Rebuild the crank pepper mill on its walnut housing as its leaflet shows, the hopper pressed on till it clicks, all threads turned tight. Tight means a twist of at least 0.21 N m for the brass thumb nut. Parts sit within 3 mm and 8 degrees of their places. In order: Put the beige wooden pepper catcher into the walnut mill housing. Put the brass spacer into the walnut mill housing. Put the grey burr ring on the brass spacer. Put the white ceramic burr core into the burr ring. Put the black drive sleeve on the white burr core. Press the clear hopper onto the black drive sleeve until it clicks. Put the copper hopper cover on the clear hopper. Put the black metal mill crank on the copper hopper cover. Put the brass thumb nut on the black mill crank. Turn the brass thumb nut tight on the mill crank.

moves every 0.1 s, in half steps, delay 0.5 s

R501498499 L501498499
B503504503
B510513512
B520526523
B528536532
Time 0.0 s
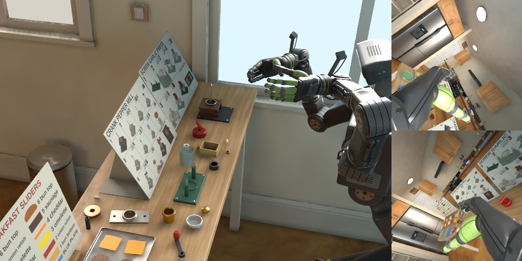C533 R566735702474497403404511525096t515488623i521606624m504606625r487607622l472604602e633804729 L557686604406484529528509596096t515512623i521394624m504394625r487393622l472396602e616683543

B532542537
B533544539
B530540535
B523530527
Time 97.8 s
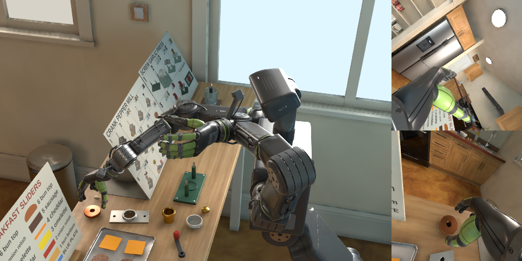C533 R412807602488597478412500547072t515504624i523590626m506590626r490540566l479539559e492755657 L481686533401484504502509600096t515512623i521394624m504394625r487393622l472396602e554682489

hold
Rt500506500i500496500m500495500
R501498501
Ri500496500
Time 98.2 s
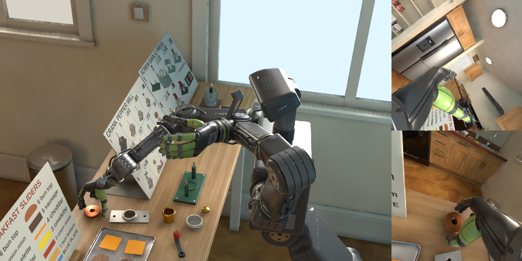C533 R412813601488597478412500547072t515504624i523590626m506590626r490540566l479539559e492757655 L481686533401484504502509600096t515512623i521394624m504394625r487393622l472396602e554683489

Rt500505500i500496500m500495500
Rt500505500i500496500m500495500
Ri500496500m500495500
Rt500504500i500496500m500495500
Rt500499500i500495500m500499500
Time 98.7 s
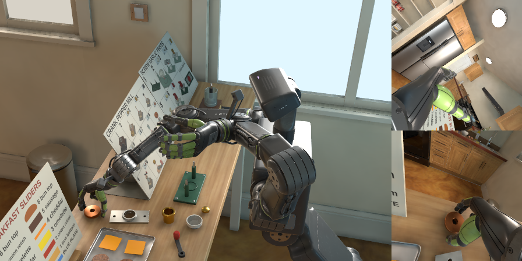C533 R412813601488597478412500547063t515508624i523587626m506587626r490540566l479539559e492757655 L481686533401484504502509600096t515512623i521394624m504394625r487393622l472396602e554683489

hold
Rt500504500i500499500m500498500
Rt500513499i500497500m500494499r500500498l500500498
Rt501519498i500494499m500491498r500500497l501500497
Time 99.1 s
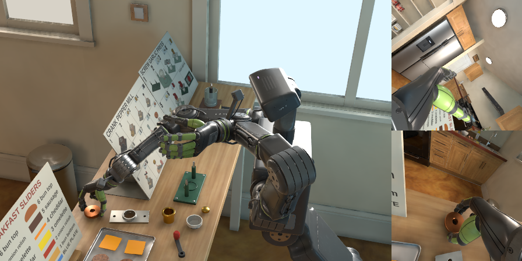C533 R412813601488597478412500547055t515513624i523582626m506582626r490540566l479539559e492757655 L481686533401484504502509600096t515512623i521394624m504394625r487393622l472396602e554683489

Rt501518498i499492499
R501488501t501518498i499491499m500490498r500500497l501501497
R504474502t501518497r500500497
R508454500l500500498
R516442499r500500497l500500498
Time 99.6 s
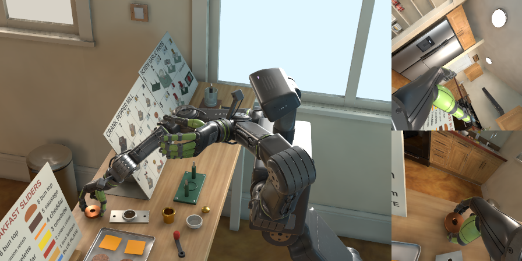C533 R412813601488597478412500547052t515514624i524581626m507581625r490540564l479539558e492757655 L481686533401484504502509600096t515512623i521394624m504394625r487393622l472396602e554683489

R524428496
R538418494i499491499r500501497l500501498e505454520
R564426489e508452526
R587440484e509462527
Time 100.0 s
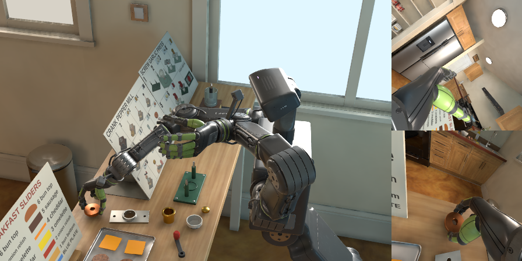C533 R412810601488597478412500547051t515514625i524580625m507581625r490540561l479540555e492756655 L481686533401484504502509600096t515512623i521394624m504394625r487393622l472396602e554683489

R601460481r499501498l500501498e509474524
R607468481e509476521
R608470491500502500500e511476523
R602466511499506499500e514478529
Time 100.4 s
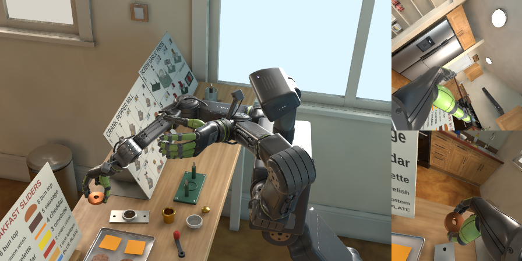C533 R418795599488597478412500547051t515514624i524580625m507581625r490541558l479540553e493749659 L481686533401484504502509600096t515512623i521394624m504394625r487393622l472396602e554682489

R578464547500510497500t502518497r500502499e523478547
R555466583500516497500e535478569
R547472601500518497500
R546478606500518500500
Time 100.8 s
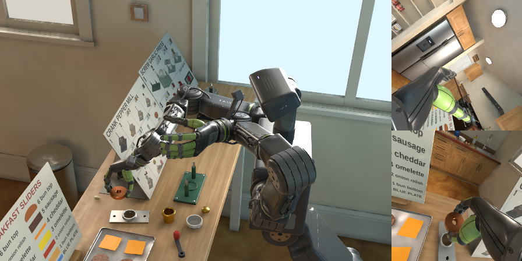C533 R442786595487597478412499547051t515514624i524580625m507581625r490542556l478541551e496741666 L481686533401484504502509600096t515512623i521394624m504394625r487393622l472396602e554683489

R543482606500518500500
R543484606500520497500
R543486606500520497500e571498574
R543488606501518499500e579500574
